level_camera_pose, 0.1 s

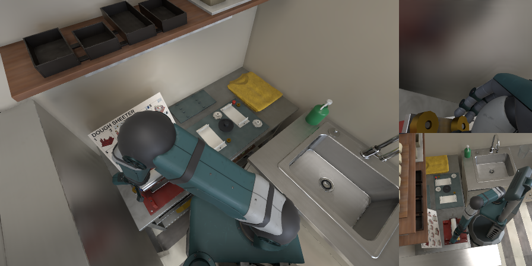R -323 792 239, 0 96 28, -100 0 0, 19, tips 14 30 124, 24 62 125, 6 65 125. Base. Camera 971, 0 85 53, 100 0 0
R419698310500596528400500500019t500500500i500500500m500500500 B500500500

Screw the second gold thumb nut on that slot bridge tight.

R419698310502598522400500509004t504526490i497486495m500487495
